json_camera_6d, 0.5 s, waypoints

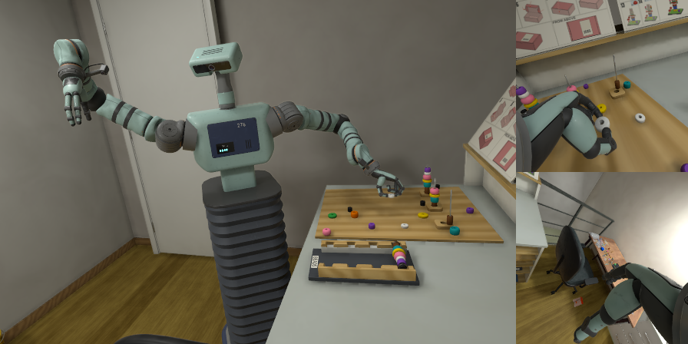R -472 -142 861, 13 95 28, 19 26 -95, 81, tips 13 -10 103, 18 89 104, 3 90 105. L 483 94 1158, 2 97 -25, -98 7 19, 10, tips 14 -24 90, 14 -56 91, 5 -37 55. Base. Camera 565, -13 -95 -29
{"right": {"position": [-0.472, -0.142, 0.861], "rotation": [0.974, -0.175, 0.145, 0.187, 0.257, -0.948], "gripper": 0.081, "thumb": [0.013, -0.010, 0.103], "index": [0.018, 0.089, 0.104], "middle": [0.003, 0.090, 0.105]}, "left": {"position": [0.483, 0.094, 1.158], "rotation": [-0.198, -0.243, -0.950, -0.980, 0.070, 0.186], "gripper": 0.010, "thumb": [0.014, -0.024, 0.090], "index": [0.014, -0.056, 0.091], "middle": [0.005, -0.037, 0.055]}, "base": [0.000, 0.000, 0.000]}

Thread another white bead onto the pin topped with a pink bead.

{"right": {"position": [-0.472, -0.142, 0.861], "rotation": [0.974, -0.176, 0.144, 0.187, 0.258, -0.948], "gripper": 0.081, "thumb": [0.013, -0.010, 0.103], "index": [0.018, 0.089, 0.104], "middle": [0.003, 0.090, 0.105]}, "left": {"position": [0.590, 0.033, 1.152], "rotation": [-0.198, -0.242, -0.950, -0.980, 0.077, 0.185], "gripper": 0.000, "thumb": [0.015, -0.028, 0.089], "index": [0.015, -0.052, 0.090], "middle": [0.005, -0.038, 0.053]}, "base": [0.000, 0.000, 0.000]}
